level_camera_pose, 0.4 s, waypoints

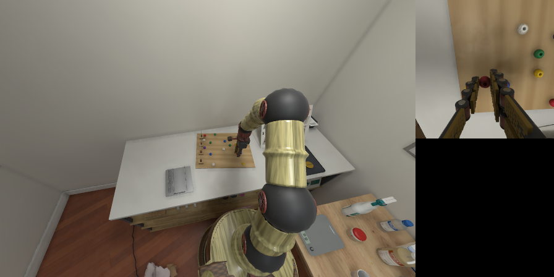R 219 834 546, 1 100 1, -1 -1 100, 20. Base. Head -11 50. Camera 1749, 0 77 63, 100 0 0
R555709387501600501499499600020 B500500500 E500500

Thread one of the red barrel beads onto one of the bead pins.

R530699384500600501499499600015
